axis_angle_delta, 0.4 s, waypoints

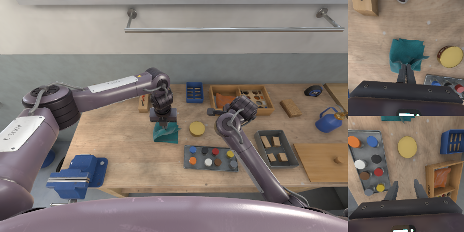R 475 -219 141, 26 -1 -97, 96 -5 26, 42. L 502 43 93, 4 0 -100, 0 -100 0, 2. Base. Head 0 56. Camera 127 -1 738, 56 0 -83, 0 -100 0

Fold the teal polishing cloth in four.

right position: 0.0 0.1 0.0
left position: 1.0 -0.2 -0.9; rotation: 0.02 -1.00 -0.04 0.4; gripper: 0.3
base: 0.0 0.0 0.0
